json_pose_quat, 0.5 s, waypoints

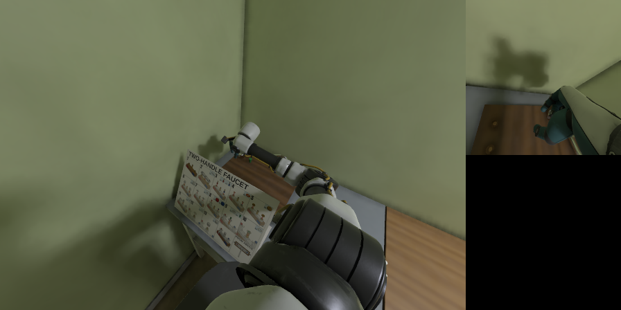R 463 -536 131, 2 4 -100, 90 -43 0, 17, tips 15 24 124, 15 69 125, 6 43 74, -10 40 66, -21 39 59. Base. Head -48 42. Camera 47 -67 689, 50 -55 -67, -74 -67 0
{"arm": {"position": [0.463, -0.536, 0.131], "rotation": [0.012, -0.847, -0.532, -0.022], "gripper": 0.017, "thumb": [0.015, 0.024, 0.124], "index": [0.015, 0.069, 0.125], "middle": [0.006, 0.043, 0.074], "ring": [-0.010, 0.040, 0.066], "little": [-0.021, 0.039, 0.059]}, "base": [0.000, 0.000, 0.000], "head": [-0.837, 0.733]}

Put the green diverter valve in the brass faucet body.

{"arm": {"position": [0.427, -0.649, 0.085], "rotation": [-0.001, -0.865, -0.502, -0.002], "middle": [0.006, 0.043, 0.075], "ring": [-0.010, 0.040, 0.067], "little": [-0.021, 0.039, 0.060]}, "head": [-0.835, 0.733]}
